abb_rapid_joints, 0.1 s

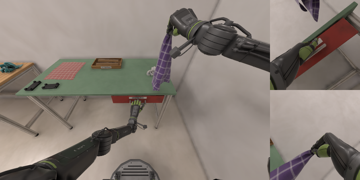R joints 114 55 -92 115 24 -46 57, 583 -163 1320, 87 1 -50, 44 45 78, 0, tips 14 44 124, 21 49 125, 3 52 126, -13 47 121, -27 49 109. L joints 37 -8 -97 22 -79 -60 151, 588 -33 731, 85 -15 -51, -49 15 -86, 0, tips 64 -95 80, 23 -80 104, 5 -85 111, -13 -78 105, -32 -70 91. Torso joints 449. Base. Head 0 45. Camera 98 -2 1421, 71 0 -71, 0 -100 0
T_ROB_R: MoveAbsJ [113.6,55.0,-92.1,115.3,23.6,-45.6,57.5], vmax, fine, tool0;
T_ROB_R: g_MoveTo 0.0;
T_ROB_R: Set_thumb [13.6,43.9,124.0];
T_ROB_R: Set_index [21.3,48.9,125.2];
T_ROB_R: Set_middle [3.2,51.7,125.7];
T_ROB_R: Set_ring [-12.7,47.1,121.4];
T_ROB_R: Set_little [-27.1,48.8,109.3];
T_ROB_L: MoveAbsJ [37.2,-8.0,-96.8,21.9,-79.4,-59.9,150.6], vmax, fine, tool0;
T_ROB_L: g_MoveTo 0.0;
T_ROB_L: Set_thumb [63.9,-95.3,79.6];
T_ROB_L: Set_index [22.7,-79.9,104.1];
T_ROB_L: Set_middle [5.0,-84.6,110.9];
T_ROB_L: Set_ring [-13.3,-78.2,105.2];
T_ROB_L: Set_little [-31.9,-70.1,91.3];
Set_torso [448.6];
Set_base [0.0,0.0,0.0];
Set_head [-0.1,45.0];

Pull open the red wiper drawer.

T_ROB_R: MoveAbsJ [113.5,54.9,-92.2,114.9,23.6,-45.4,57.4], vmax, fine, tool0;
T_ROB_R: Set_thumb [18.8,72.9,108.7];
T_ROB_R: Set_index [19.1,32.9,118.1];
T_ROB_R: Set_middle [4.6,43.0,120.6];
T_ROB_R: Set_ring [-12.6,47.1,121.1];
T_ROB_R: Set_little [-27.0,48.8,109.4];
T_ROB_L: MoveAbsJ [36.0,-7.8,-96.7,21.9,-78.9,-59.6,152.9], vmax, fine, tool0;
T_ROB_L: Set_thumb [64.4,-95.8,79.2];
T_ROB_L: Set_index [22.5,-74.9,104.7];
T_ROB_L: Set_middle [5.1,-84.5,110.9];
T_ROB_L: Set_ring [-13.3,-78.4,105.3];
T_ROB_L: Set_little [-29.3,-52.7,84.9];
Set_base [0.0,-0.1,0.0];
